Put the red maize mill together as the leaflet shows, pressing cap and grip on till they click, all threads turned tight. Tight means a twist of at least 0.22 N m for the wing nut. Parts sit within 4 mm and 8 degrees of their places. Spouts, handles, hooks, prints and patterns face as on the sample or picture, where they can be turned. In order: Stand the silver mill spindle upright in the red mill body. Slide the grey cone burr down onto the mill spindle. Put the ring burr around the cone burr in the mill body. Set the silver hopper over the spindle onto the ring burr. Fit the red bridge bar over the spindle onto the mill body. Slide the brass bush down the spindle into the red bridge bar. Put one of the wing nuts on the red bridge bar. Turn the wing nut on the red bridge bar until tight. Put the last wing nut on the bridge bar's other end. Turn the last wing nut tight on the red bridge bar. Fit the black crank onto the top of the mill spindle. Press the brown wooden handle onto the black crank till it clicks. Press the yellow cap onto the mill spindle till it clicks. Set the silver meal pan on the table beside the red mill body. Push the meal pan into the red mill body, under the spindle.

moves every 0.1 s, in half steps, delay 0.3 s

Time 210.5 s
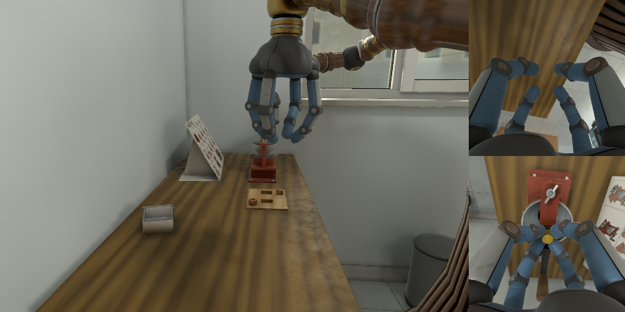C514 R533554577500600501429499571017t500483678i519502678m497520679r482499679e633476606 L523528403497600499558503582042t500531679i531500679m500469679r469500679e570488315

R503444512i503499502r495500501 L495572540501534508500e510548531
R506434525i500499501 L493572540501534508500e506534523
R510438551498500500500m501500501 L493572540501534510500e516544527
R514452577 L495572540503534508500e520548530
R517464594 L495572542503534508500e526552532
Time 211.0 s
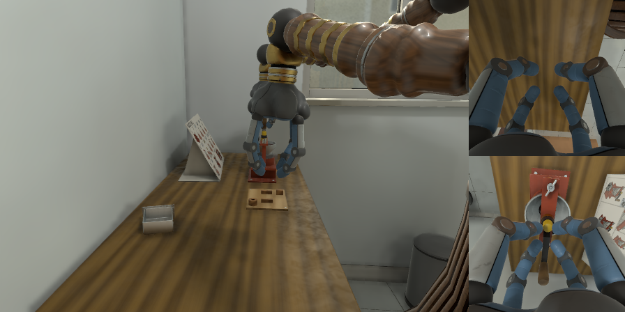C514 R533544579500600501429499571028t500476679i525501679m499524678r476499678e633472608 L520548414491600500580508559042t500531679i531500679m500469679r469500679e570497321

R517470595 L493570540501532508500e516538527
R515474595 L495566536501530508500e510526523
R515476595 L496558530504526506500e520534526
R517478595 L496546524504516504500e520534526
R517476594 L497532518502506502500
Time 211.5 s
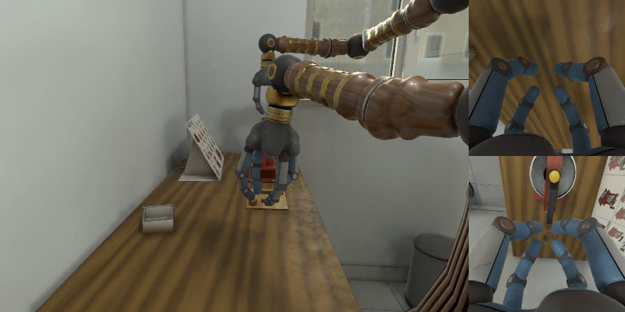C514 R536533601500600500429500571028t500476679i524500679m500524679r476499679e640463613 L517568426484599505594513531042t500531679i531500679m500469679r469500679e574508329

R514476587 L499516510
R512480579500500500500
R511484565
R510486551e498484502 L500500496
R509488537e494484502
